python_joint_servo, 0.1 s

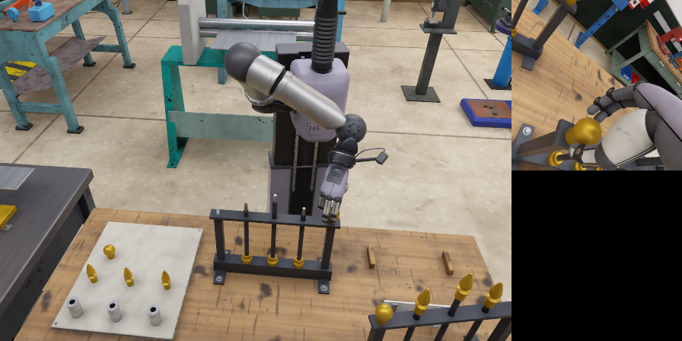R joints 138 21 52 112 90 73 -68, 486 -41 228, 1 0 -100, 86 -52 0, 38, tips 13 14 104, 20 64 105, 5 65 105, -8 34 55. Torso joints 829. Base. Camera 1177 -276 906, -79 6 -61, 7 100 0
arm.servo_j([2.401, 0.371, 0.915, 1.948, 1.574, 1.281, -1.190])
arm.gripper.move(0.038)
arm.move_thumb(0.013, 0.014, 0.104)
arm.move_index(0.020, 0.064, 0.105)
arm.move_middle(0.005, 0.065, 0.105)
arm.move_ring(-0.008, 0.034, 0.055)
torso.move(0.829)
base.move(0.000, 0.000, 0.000)

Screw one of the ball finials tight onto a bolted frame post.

arm.servo_j([2.402, 0.372, 0.916, 1.949, 1.577, 1.282, -1.189])
arm.gripper.move(0.037)
arm.move_thumb(0.013, 0.016, 0.104)
arm.move_index(0.020, 0.063, 0.105)
arm.move_middle(0.005, 0.062, 0.105)
